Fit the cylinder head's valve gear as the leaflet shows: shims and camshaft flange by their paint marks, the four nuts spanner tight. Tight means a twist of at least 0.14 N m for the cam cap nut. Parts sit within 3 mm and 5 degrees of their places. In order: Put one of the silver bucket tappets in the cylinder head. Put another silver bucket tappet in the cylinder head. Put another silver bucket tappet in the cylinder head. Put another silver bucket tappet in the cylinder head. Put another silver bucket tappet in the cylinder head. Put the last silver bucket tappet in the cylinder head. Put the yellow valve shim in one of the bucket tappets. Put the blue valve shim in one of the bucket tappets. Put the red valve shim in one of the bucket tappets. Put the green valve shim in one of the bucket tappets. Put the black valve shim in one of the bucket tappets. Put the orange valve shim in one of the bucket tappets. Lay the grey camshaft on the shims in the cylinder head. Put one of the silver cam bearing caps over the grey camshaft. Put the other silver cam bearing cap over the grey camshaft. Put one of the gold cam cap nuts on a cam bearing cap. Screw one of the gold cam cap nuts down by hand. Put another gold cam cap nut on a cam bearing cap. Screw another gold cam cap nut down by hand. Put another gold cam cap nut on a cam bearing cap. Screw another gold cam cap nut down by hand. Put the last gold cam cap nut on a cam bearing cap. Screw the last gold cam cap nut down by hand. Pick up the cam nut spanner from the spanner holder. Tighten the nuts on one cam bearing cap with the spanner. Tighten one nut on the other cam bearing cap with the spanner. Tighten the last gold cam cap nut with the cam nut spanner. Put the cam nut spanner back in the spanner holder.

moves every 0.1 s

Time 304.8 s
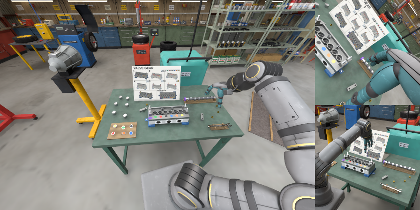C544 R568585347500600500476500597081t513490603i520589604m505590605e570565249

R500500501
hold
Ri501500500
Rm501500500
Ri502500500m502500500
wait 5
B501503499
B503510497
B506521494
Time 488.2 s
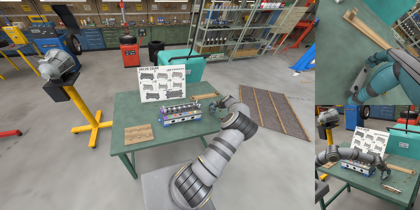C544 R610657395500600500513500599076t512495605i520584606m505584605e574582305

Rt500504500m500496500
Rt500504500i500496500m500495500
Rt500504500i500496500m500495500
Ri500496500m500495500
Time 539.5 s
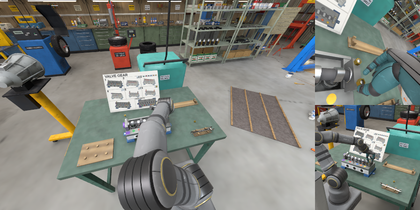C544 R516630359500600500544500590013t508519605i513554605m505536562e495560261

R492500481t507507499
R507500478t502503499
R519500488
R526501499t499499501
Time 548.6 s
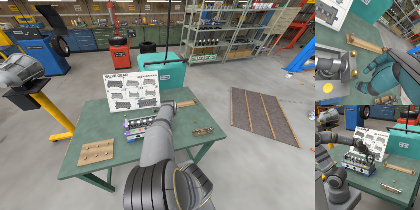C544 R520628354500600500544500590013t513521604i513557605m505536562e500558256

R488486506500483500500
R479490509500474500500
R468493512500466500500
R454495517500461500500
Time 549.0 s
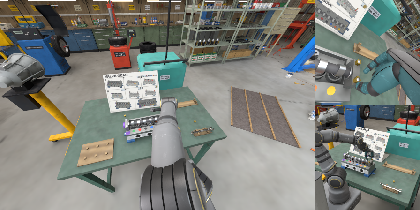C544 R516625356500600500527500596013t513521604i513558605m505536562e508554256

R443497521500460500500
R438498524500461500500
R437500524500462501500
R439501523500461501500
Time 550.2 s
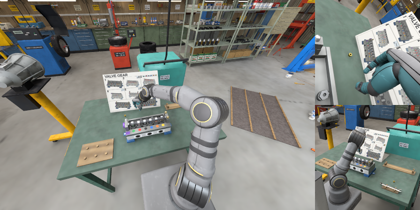C544 R466630374501600500420501560013t513521604i513558605m505536562e538561305

R444531520
R441535521
R442537521
R448534518
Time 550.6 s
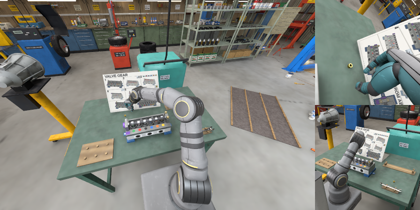C544 R451638380501600500419501559013t513521604i513558605m505536562e526570316

R457528515
R468521511
R479514508
R488508505
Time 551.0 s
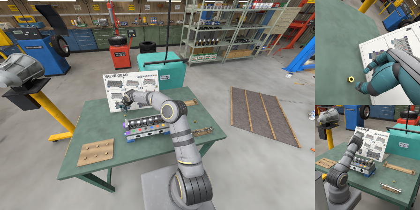C544 R437648384501600500419501559013t513521604i513558605m505536562e516579321

hold
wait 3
R501499500
hold
R501498500
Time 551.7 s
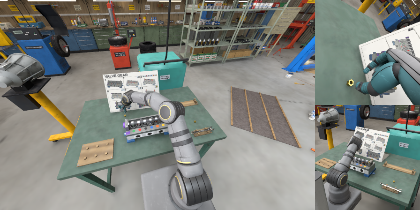C544 R435649385500600500419500559013t513521604i513558605m505536562e515581321

hold
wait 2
R501507500
R501516501
R502526501
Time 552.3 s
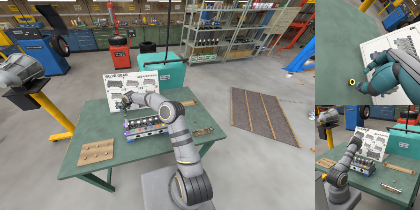C544 R436651385501600500419500559013t513521604i513558605m505536562e514581322

R501530501
R501527501
R501522500t500503500i500497500
R501514500t500505500i500495500
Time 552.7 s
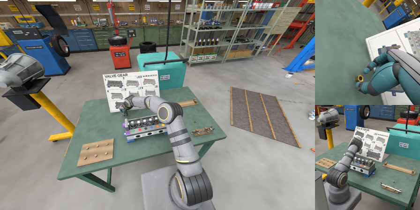C544 R436658385501600500419500559013t513522604i513557605m505536562e513584323

R501508500i500495500
Rt500504500i500495500
R501501500t500503500i500495500
Rt500503500i500495500
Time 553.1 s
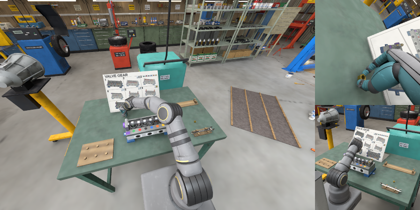C544 R436661385500600500419500559004t513527604i513551606m505536562e513585324

R501500500t500504500i500497500
Rt500504499i501495498
Rt501509497i502490496m500500498
Rt501513495i502486494m500500497
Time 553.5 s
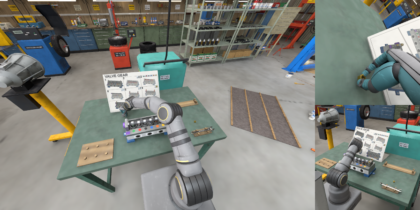C544 R436661385500600500419500559002t513528604i513549605m505537561e513585324

Ri502488495
Rt501513496i502487496m500500497
hold
R501498500m500500497
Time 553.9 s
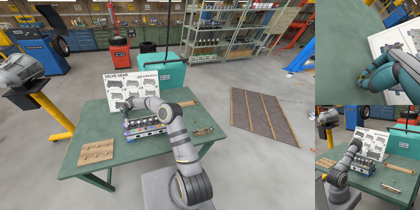C544 R436661385500600500419500559002t513528604i513548606m505537558e513585324

R501489499
R503477496499501500500
R506461489499504500500i502487495m500500498
R510448481500507500500
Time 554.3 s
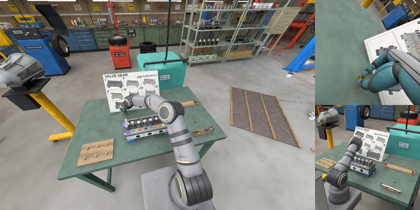C544 R437654384500600500420500561002t513528604i513548606m505537555e514582322

R512439474500509500500
R515435470500510500500m500501498e516452463
R517436465499510500500
R519439461499510500500
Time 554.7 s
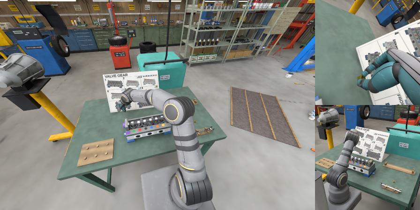C544 R441635375500600500427500568003t513528604i513548606m505538553e518567312

R522450453499511500500
R525463447500512500500
R526479447500511499500
R524490452500509499500
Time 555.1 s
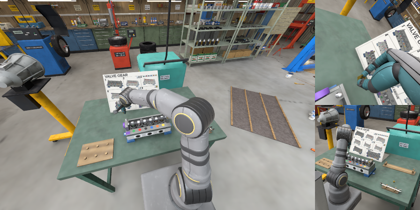C544 R448623360500600501435499576003t513528604i513548606m505538553e523555294

R518499464499506499500
R512504476
R507505487499502500500
hold
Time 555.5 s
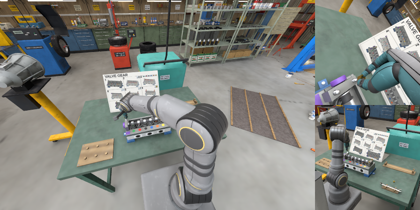C544 R451624352500600500439500579003t513528604i513548606m505538553e524551283

hold
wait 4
R500500501
R500501501
hold
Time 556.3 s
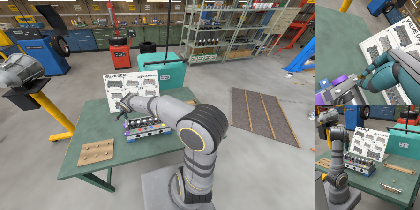C544 R451624351500600500439500579003t513528604i513548606m505538553e524551283

hold
hold
Rt502513496
hold
hold
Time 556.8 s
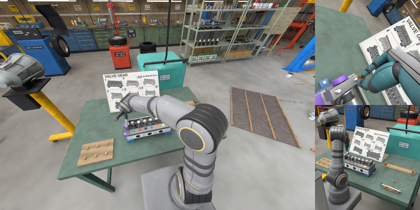C544 R451625351500600500439500579003t513528604i513548606m505538553e524551283

R499503502500502500500
R499507503500504499500
R498510503500505499500
R499510502
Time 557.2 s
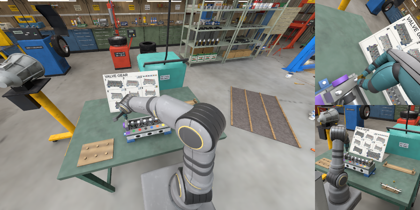C544 R451626352501600500441500581003t513528604i513548606m505538553e524551284

R500509502
R501507501500503500500
R501505500499518500500
R501503500500535500500
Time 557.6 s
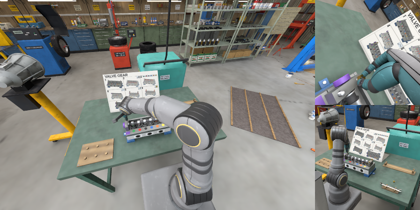C544 R451629352501600500444501583003t513528604i513548606m505538553e523552285

R501501500500550500500
R501500501501558499500
R501500501501561499500
R501500501502559499500t503510497i502490496
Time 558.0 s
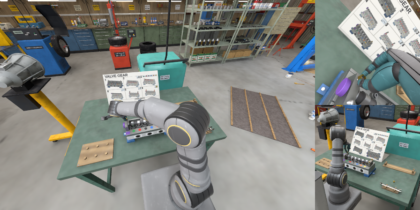C544 R451629352501600498496502600002t512528604i513548606m505538553e516554288

R501500501502545499500t501504499i501497499
Rt500500499i500501500
Rt500499500i499502500
R501500500500504500500t500499500i499502500
